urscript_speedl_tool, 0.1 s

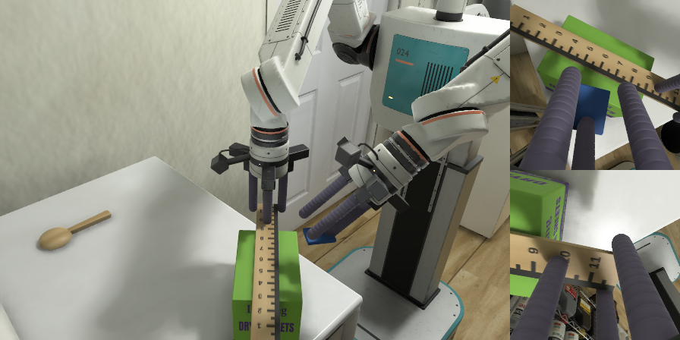R 25 477 614, 0 100 0, -85 0 53, 47. L 95 404 483, -70 70 -10, -48 -36 80, 41. Camera 605, 0 53 85, 100 0 0

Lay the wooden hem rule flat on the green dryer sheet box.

speedl(in_tool([0.006, 0.003, -0.001, 0.03, 0.06, -0.02]), a=5) # right
rq_move(114) # right
speedl(in_tool([0.000, 0.000, 0.000, 0.00, 0.00, 0.00]), a=5) # left
rq_move(180) # left
